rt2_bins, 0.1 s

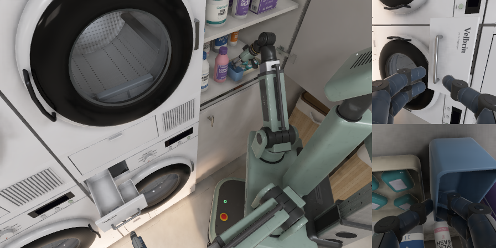R 280 -544 196, 45 -29 -84, 66 74 10, 0, tips 0 -7 145, 12 7 146, -12 7 146. L 560 374 60, 63 -62 -46, 33 -33 89, 22, tips 0 20 146, 12 -19 146, -12 -19 147. Camera 334 535 959, 13 -62 -77, -98 -20 -1

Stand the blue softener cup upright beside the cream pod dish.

0 128 128 128 128 129 128 255 128 128 128 128 128 128 128 128 128 128 128 128 128 128 128 210 128 128 128 128 128 128 128 128 128
